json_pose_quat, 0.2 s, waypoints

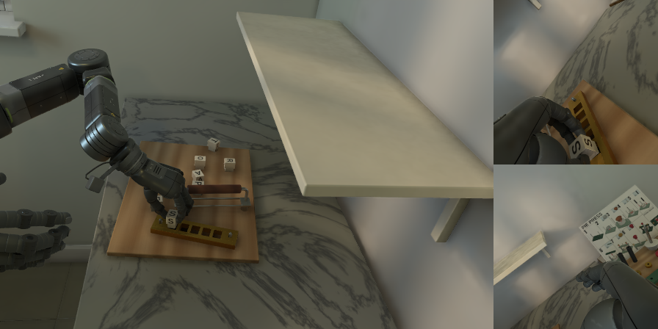R 371 -137 349, 52 78 -35, 83 -56 -2, 96, tips 15 -12 123, 21 106 124, 4 106 125, -13 107 122, -28 104 102. L 507 176 57, 21 11 -97, -96 21 -19, 17, tips 15 -31 124, 24 -64 125, 5 -63 126, -10 -43 56, -22 -42 51. Base. Camera 578 -512 691, 9 82 -57, 99 -2 13
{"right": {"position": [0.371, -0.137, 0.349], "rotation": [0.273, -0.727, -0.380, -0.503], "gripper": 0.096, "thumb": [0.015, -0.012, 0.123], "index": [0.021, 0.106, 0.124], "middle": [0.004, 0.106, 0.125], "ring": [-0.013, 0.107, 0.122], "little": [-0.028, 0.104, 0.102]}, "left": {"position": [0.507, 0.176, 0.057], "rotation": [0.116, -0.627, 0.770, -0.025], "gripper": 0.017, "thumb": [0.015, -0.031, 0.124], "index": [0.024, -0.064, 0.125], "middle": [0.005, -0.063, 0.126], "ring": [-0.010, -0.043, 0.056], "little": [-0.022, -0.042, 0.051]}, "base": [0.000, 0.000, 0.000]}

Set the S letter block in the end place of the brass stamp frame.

{"right": {"rotation": [0.272, -0.727, -0.380, -0.503]}, "left": {"position": [0.508, 0.174, 0.051], "rotation": [0.119, -0.625, 0.772, 0.001], "gripper": 0.002, "thumb": [0.017, -0.049, 0.118], "index": [0.022, -0.055, 0.122], "middle": [0.006, -0.053, 0.121], "ring": [-0.010, -0.042, 0.056], "little": [-0.022, -0.042, 0.052]}}
